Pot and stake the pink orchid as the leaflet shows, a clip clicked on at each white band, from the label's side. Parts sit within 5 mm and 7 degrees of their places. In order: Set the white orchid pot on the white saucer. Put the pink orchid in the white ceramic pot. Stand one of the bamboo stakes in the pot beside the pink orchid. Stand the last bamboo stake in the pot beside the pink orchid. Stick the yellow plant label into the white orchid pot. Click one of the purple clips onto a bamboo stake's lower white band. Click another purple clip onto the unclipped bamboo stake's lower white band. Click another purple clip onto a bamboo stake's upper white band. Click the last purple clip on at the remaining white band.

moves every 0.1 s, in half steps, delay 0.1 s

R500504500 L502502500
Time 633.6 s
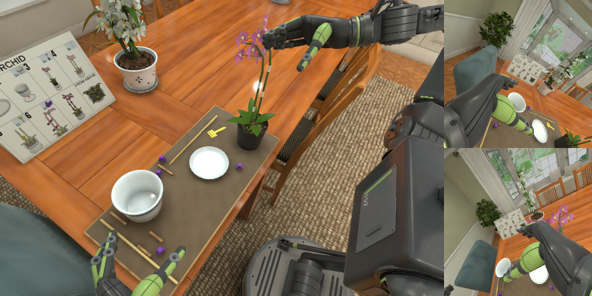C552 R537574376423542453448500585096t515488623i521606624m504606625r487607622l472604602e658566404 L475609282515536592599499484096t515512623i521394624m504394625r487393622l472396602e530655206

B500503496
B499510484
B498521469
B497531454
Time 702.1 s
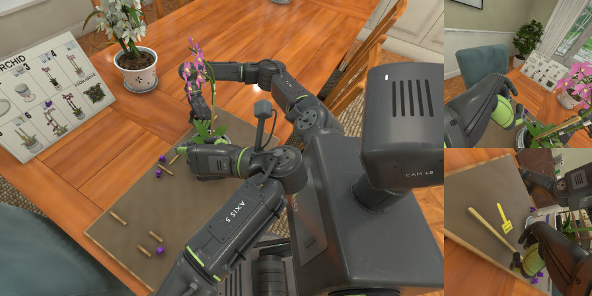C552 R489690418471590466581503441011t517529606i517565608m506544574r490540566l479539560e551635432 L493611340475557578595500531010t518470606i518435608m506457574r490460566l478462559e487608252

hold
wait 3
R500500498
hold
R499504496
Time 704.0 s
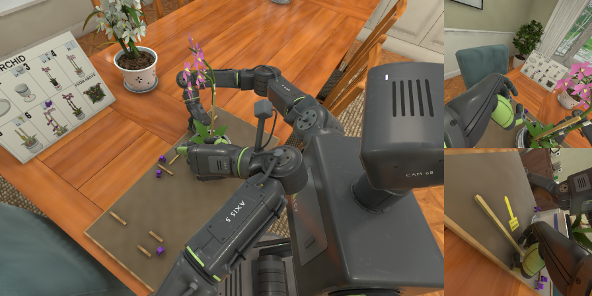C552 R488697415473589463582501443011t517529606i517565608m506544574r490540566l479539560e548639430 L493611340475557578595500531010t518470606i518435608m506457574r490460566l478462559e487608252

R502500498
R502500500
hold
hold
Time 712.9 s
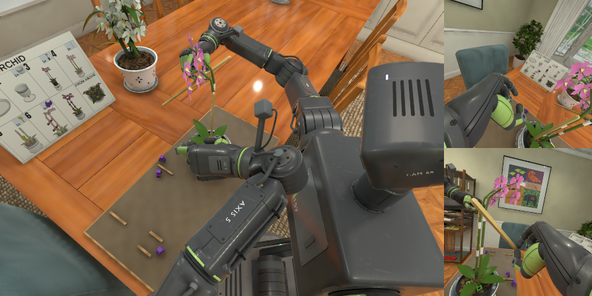C552 R487624410497563422431443456000t517535606i519552608m506545563r490543556l479540553e569634434 L493611340475557578595500531010t518470606i518435608m506457574r490460566l478462559e487609252

R533460490484526454500
R533462492485526452500
R533462494486526454500 L502502498
R534464496486526454500
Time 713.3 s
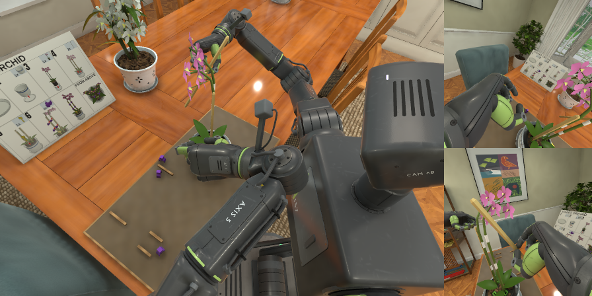C552 R494615408501553415409466477000t517535606i519552608m506545563r490543556l479540553e574640432 L493611340475557578595500531010t518470606i518435608m506457574r490460566l478462559e487609252

R532466496486526454500
R529472489488524457500
R520490464493516471500
R511508445495508485500e514504498
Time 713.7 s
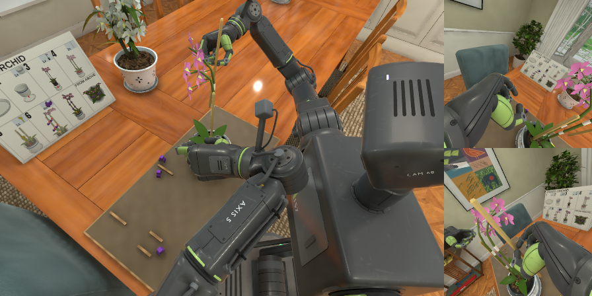C552 R501608404501544410400496497000t517535606i519552608m506545563r490543556l479540553e579642431 L494611340475557578595500531010t518470606i518435608m506457574r490460566l478462559e487609252

R505514446
R501510461
R501506482
hold
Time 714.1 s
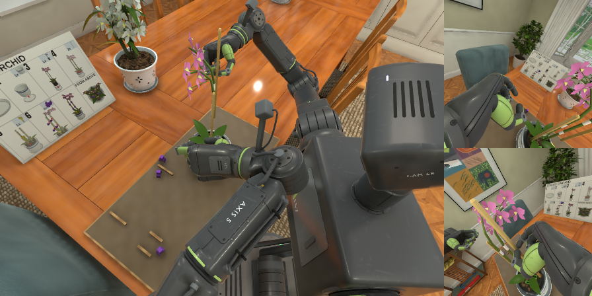C552 R501610396501543410400499498000t517535606i519552608m506545563r490543556l479540553e581644430 L494611340475557578595500531010t518470606i518435608m506457574r490460566l478462559e487609252

R500502498
hold
hold
R498508486496500501500
R494514475492498499500
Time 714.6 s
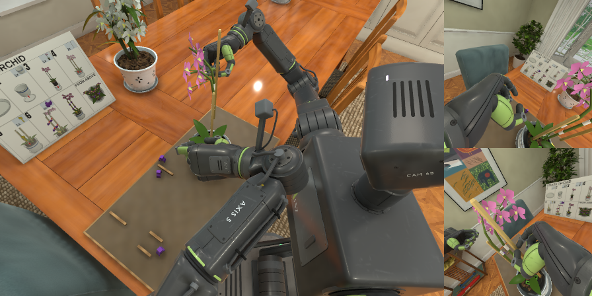C552 R501610396501543410400499498000t517535606i519552608m506545563r490543556l479540553e581644430 L494611340475557578595500531010t518470606i518435608m506457574r490460566l478462559e487609253

R493520471490498500500
R493524473490498500500
R497530480
R498534488
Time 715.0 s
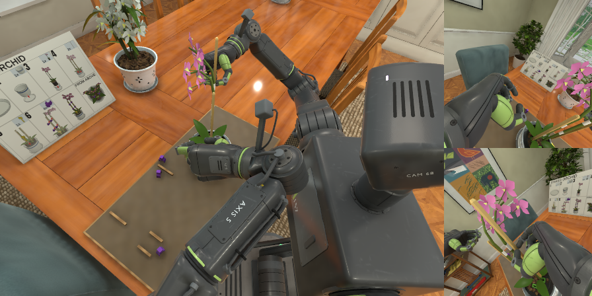C552 R499614390503536407400499497000t517535606i519552608m506545563r490543556l479540553e582647429 L494611340475557578595500531010t518470606i518435608m506457574r490460566l478462559e487609252

R499532494
R501526496502500500500
R501516496
hold
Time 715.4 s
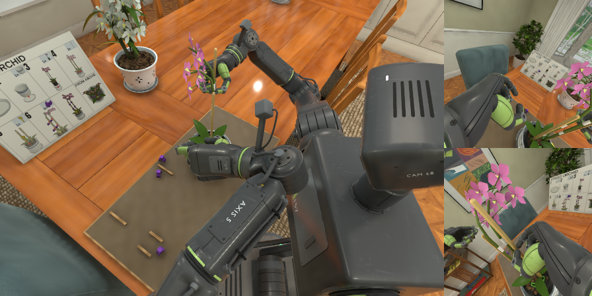C552 R499620389503537407400499497000t517535606i519552608m506545563r490543556l479540553e584650427 L494611340475557578595500531010t518470606i518435608m506457574r490460566l478462559e487609252

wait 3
R500504500
R500508500
R500512500
R500512500e503490504
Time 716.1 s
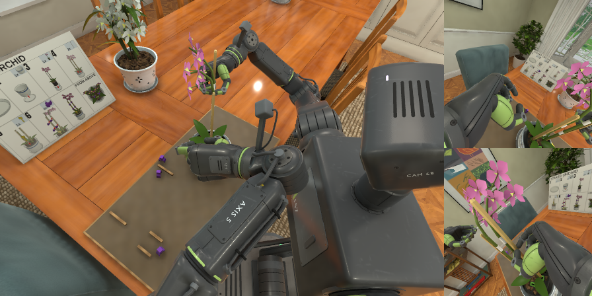C552 R499621389503537407400499497000t517535606i519552608m506545563r490543556l479540553e584651427 L494611340475557578595500531010t518470606i518435608m506457574r490460566l478462559e487609253

R500512498
R502512498
R502514498
R502514498
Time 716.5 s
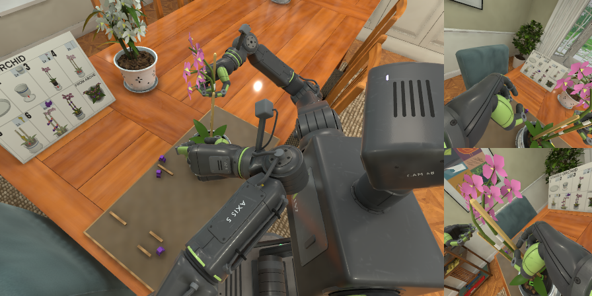C552 R499623390503537407400499497000t517535606i519552608m506545563r490543556l479540553e586651426 L494611340475557578595500531010t518470606i518435608m506457574r490460566l478462559e487609253

R500514498
R500512498
R500512498
R502512498502498500500
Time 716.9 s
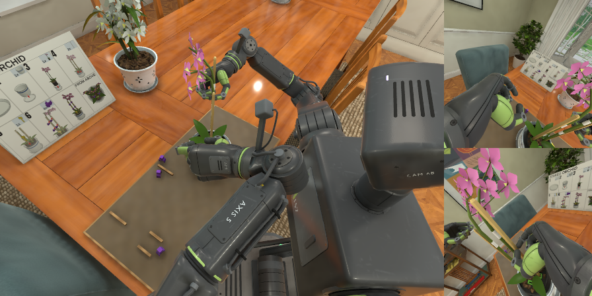C552 R499626390503537407400499497000t517535606i519552608m506545563r490543556l479540553e586652426 L494611340475557578595500531010t518470606i518435608m506457574r490460566l478462559e487609253

R501514496
R501514496502500500500
R501512496
R501512496502500502500
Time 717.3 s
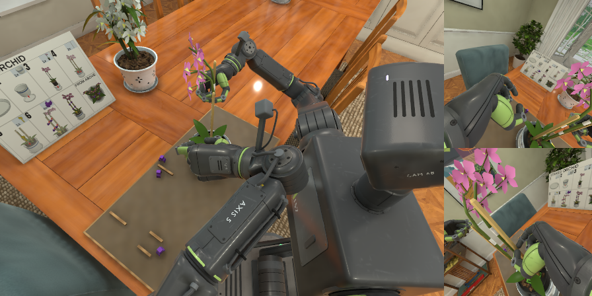C552 R499628389503538407400499496000t517535606i519552608m506545563r490543556l479540553e587653425 L494611340475557578595500531010t518470606i518435608m506457574r490460566l478462559e487609252

R499512494
R499512494502500500500
R501512496502500500500
R501512496502500500500
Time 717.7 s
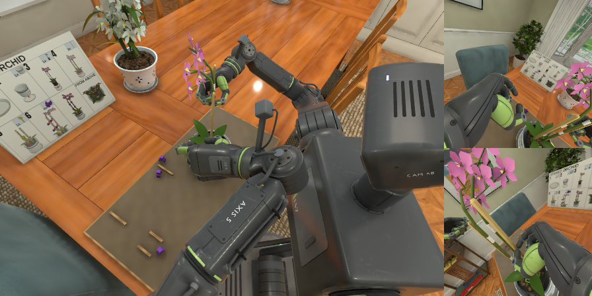C552 R499631389503539408400499496000t517535606i519552608m506545563r490543556l479540553e587654424 L494611340475557578595500531010t518470606i518435608m506457574r490460566l478462559e487609253

R501512496502500500500
R501512496
R499514496502500500500
R500514498
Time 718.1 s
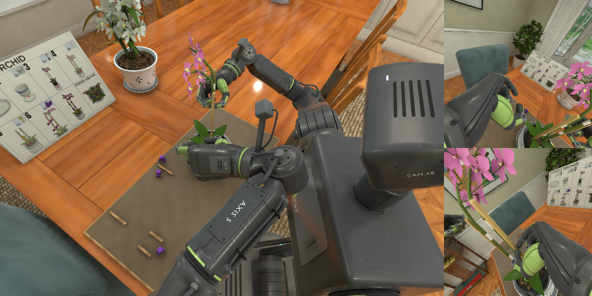C552 R500633388503540408400499496000t517535606i519552608m506545563r490543556l479540553e588655424 L494611340475557578595500531010t518470606i518435608m506457574r490460566l478462559e487609253

R500512498
R500512498
R502512498
R502514498
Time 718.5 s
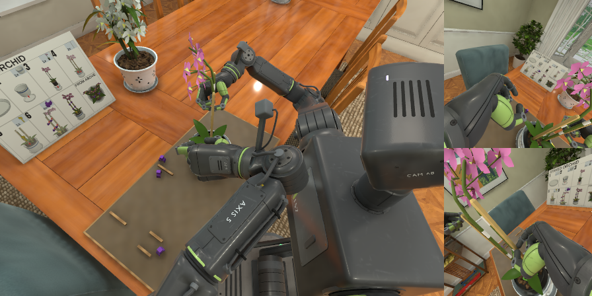C552 R499636388503540409400500496000t517535606i519552608m506545563r490543556l479540553e589655423 L494611340475557578595500531010t518470606i518435608m506457574r490460566l478462559e487609253

R500512498
R500510498
R500508500
R500508498
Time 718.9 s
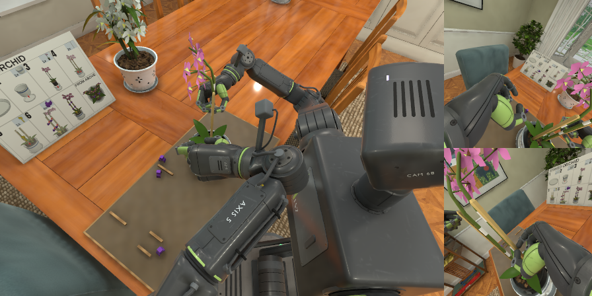C552 R500638388504540409400500496000t517535606i519552608m506545563r490543556l479540553e589656422 L494611340475557578595500531010t518470606i518435608m506457574r490460566l478462559e487609253

R500506498
R502502498
hold
R500500498
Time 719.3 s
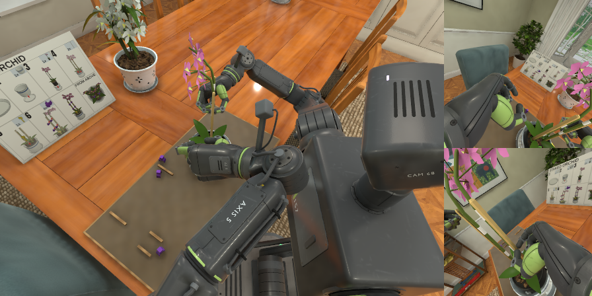C552 R500638388503540409400500496000t517535606i519552608m506545563r490543556l479540553e589657422 L494611340475557578595500531010t518470606i518435608m506457574r490460566l478462559e487609253

hold
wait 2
Rt500504498i501495497l500499501
Rt500502499i500498499
Rt500499500i500501500l500501500
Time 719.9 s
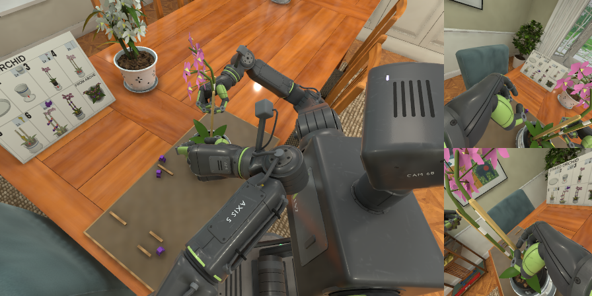C552 R500638388503540409400500496000t517535607i519552608m506545563r490543556l479540553e589657422 L494611340475557578595500531010t518470606i518435608m506457574r490460566l478462559e487609253

Rt500497501i500503500l500501500
Rt500495501i499505500
Rt500492500i499512500m500500502r500498503l500500502
Rt500497499i499510500m500498507r500499503
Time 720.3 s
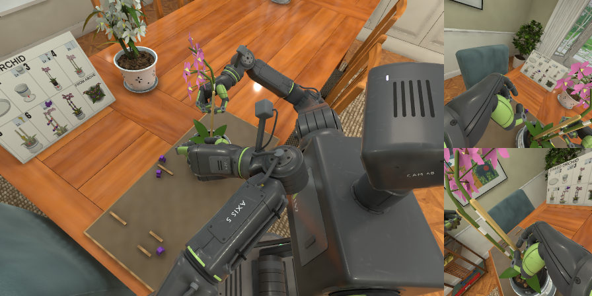C552 R500638388503540409400500496005t517531607i519556608m506545563r490543556l478540553e589657422 L494611340475557578595500531010t518470606i518435608m506457574r490460566l478462559e487609253

Rm500498508r500498506
Rm500499507r500500504l500500502
R501498508t500501500m500501505r500500504
R500492520r500500502
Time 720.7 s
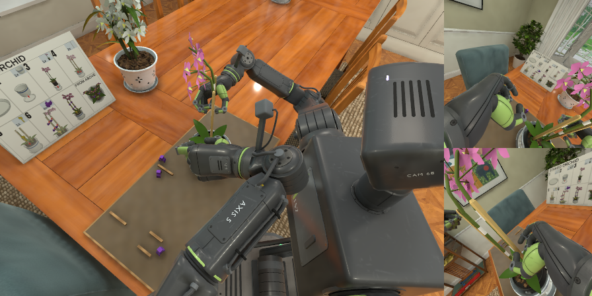C552 R500638388503540409400500496010t517529606i518565608m506543571r490541562l478540555e589657422 L494611340475557578595500531010t518470606i518435608m506457574r490460566l478462559e487609253

R498486535r500500502l501500502
R498480545r500500502
R499482541r500500502
R501488528r500499501l500500501
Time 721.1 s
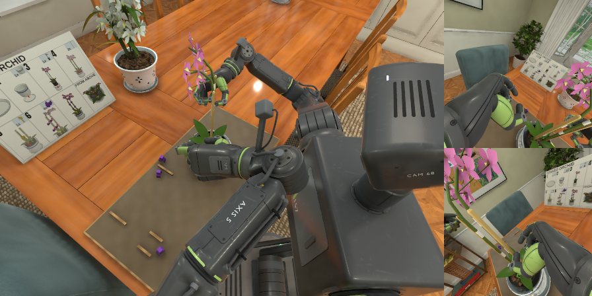C552 R499635395503540409400500496010t517529606i518565608m506544574r490541564l479540558e587655424 L494611340475557578595500531010t518470606i518435608m506457574r490460566l478462559e487609253

R500494512r500499501
R500498502l500499501
hold
hold
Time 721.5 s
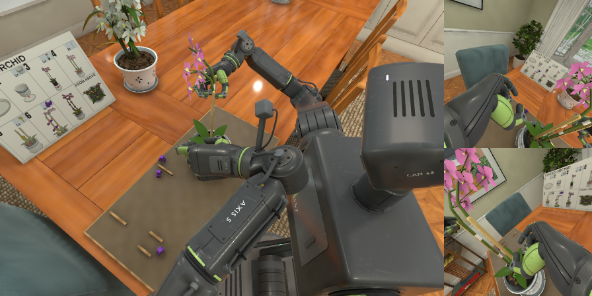C552 R499633399503540409400499496010t517529606i518565608m506544574r490540566l478539559e586653425 L494611340475557578595500531010t518470606i518435608m506457574r490460566l478462559e487609252

hold
hold
hold
R500504498
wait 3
R494520509503492504500t499491502i498509500
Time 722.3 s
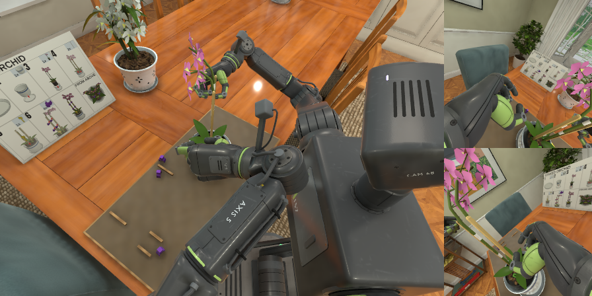C552 R499633400503540409400499496010t517529606i518565608m506544574r490540566l478539559e586653425 L494611340475557578595500531010t518470606i518435608m506457574r490460566l478462559e487609252

R486540523506482509500t497488501i498512500
R478558538509470515500
R477568543512458520500t499495499
R478566538512454524500e434446530
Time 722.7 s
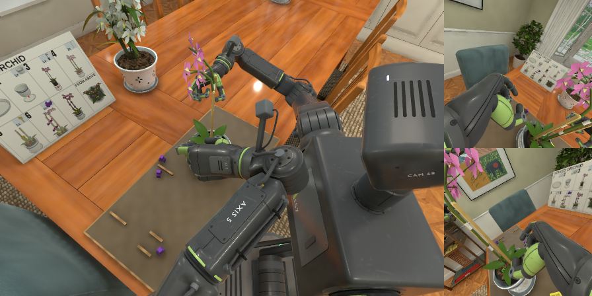C552 R496643406515545412402492480027t515518607i516576608m506544574r490540566l478539559e581652427 L494611340475557578595500531010t518470606i518435608m506457574r490460566l478462559e487609253

R483558531513456526500
R488550524512458524500t501499500
R493542519512462522500
R495542519512462522500
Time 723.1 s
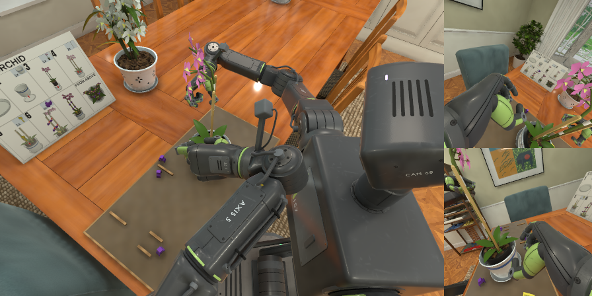C552 R494655413532557424416480450029t516517607i516577608m506544574r490540566l478539559e567643432 L493611340475557578595500531010t518470606i518435608m506457574r490460566l478462559e487609252

R495544517512458524500
R492540514512456524500e428502482
R494530509512462520500e446476493 L502502498
R499524504511470516500e463458507
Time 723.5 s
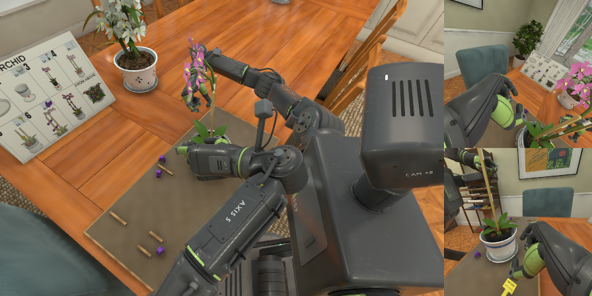C552 R493664418541569441439473426029t516516607i516577608m506544574r490540566l478539559e551644429 L493611340475557578595500531010t518470606i518435608m506457574r490460566l478462559e487609252

R501522504509472517500e473450507
R503524504509470517500e472450505
R503526504509470517500e472452503
R503528504509468517500e475460498
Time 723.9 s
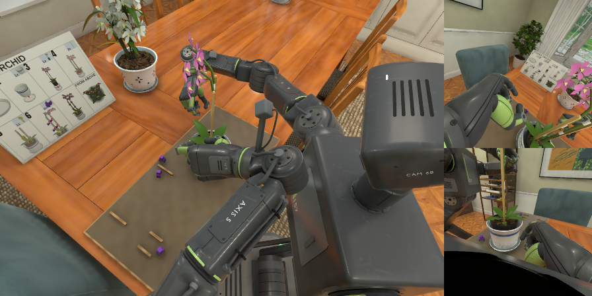C552 R493669420544578455460472413029t516516607i516577608m506544574r490540566l478539559e544636430 L494611340475557578595500531010t518470606i518435608m506457574r490460566l478462559e487609252

R505530503510462521500e475468496
R506534501512456524500e483482495
R510536498515454526500e492490499
R511536496514454524500e500492502
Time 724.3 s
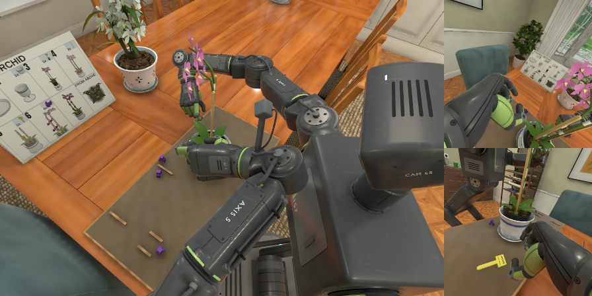C552 R494676422541588474491476403029t516516607i516577608m506544574r490540566l478539559e539630429 L493611340475557578595500531010t518470606i518435608m506457574r490460566l478462559e487609253

R513536494514452524500
R512534490512452524500
R515532483512452524500
R519532478512452524500
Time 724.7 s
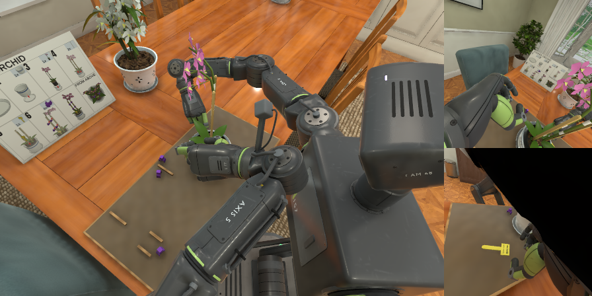C552 R496684421530595497529488405029t516516607i516577608m506544574r490540566l478539559e540629430 L493611340475557578595500531010t518470606i518435608m506457574r490460566l478462559e487609253

R518530476509458519500
R516524477507466515500
R511514484504480510500
hold
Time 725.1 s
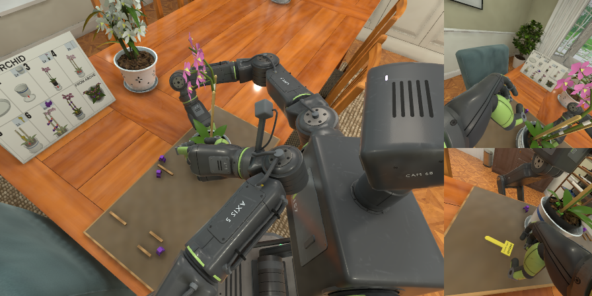C552 R499690417516598510556500417029t516516607i516577608m506544574r490540566l478539559e544629431 L494611340475557578595500531010t518470606i518435608m506457574r490460566l478462559e487609253

R502502498500500500500
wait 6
R502500500
hold
hold
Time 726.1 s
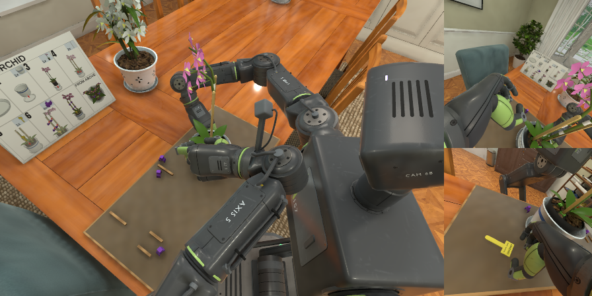C552 R499690417515598511557500418029t516516607i516577608m506544574r490540566l478539559e545629432 L493611340475557578595500531010t518470606i518435608m506457574r490460566l478462559e487609253

hold
R504502497
R506506499
R508508501
R509510503502502500500
R508510501
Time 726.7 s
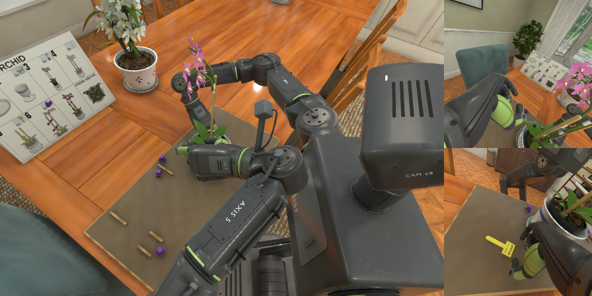C552 R500691417515598511557500418029t516516607i516577608m506544574r490540566l478539559e546629432 L493611340475557578595500531010t518470606i518435608m506457574r490460566l478462559e487609253

R506510501
R506508501
R509508503500502500500
R508510501
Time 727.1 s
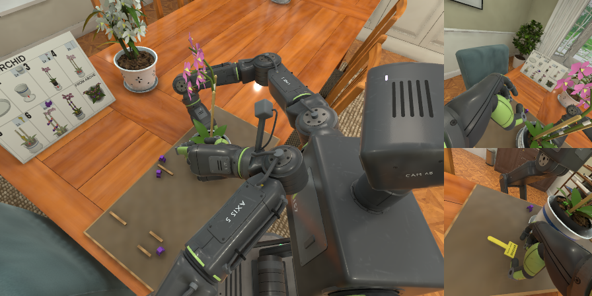C552 R501693418516598511556500417029t516516607i516577608m506544574r490540566l478539559e546629432 L493611340475557578595500531010t518470606i518435608m506457574r490460566l478462559e487609253

R506512501
R504512499
R502510500
R502510498
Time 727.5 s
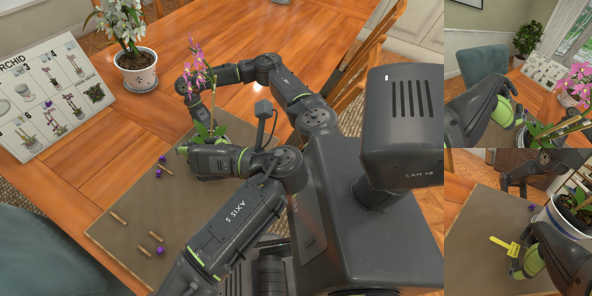C552 R503695418516598511555500417029t516516607i516577608m506544574r490540566l478539559e547629432 L494611340475557578595500531010t518470606i518435608m506457574r490460566l478462559e487609253

R502512498
R502512498
R502508500
R502506500
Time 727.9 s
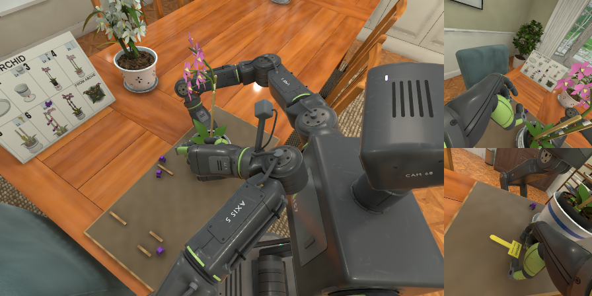C552 R503697418516598511555500417029t516516607i516577608m506544574r490540566l478539559e547630432 L493611340475557578595500531010t518470606i518435608m506457574r490460566l478462559e487609253

R502508498
R502508498
R502500498
hold
